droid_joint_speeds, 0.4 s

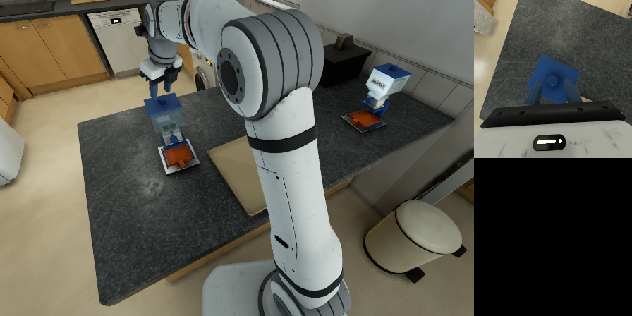R joints -26 23 79 12 57 -28, 619 318 1220, 26 32 -91, 76 -65 -1, 43. Torso joints 539. Camera 2 142 1568, 66 -7 -74, -11 -99 0

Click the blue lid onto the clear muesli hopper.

[0.04, -0.14, -0.09, -0.01, 0.23, 0.01, 0.61, 0.000]
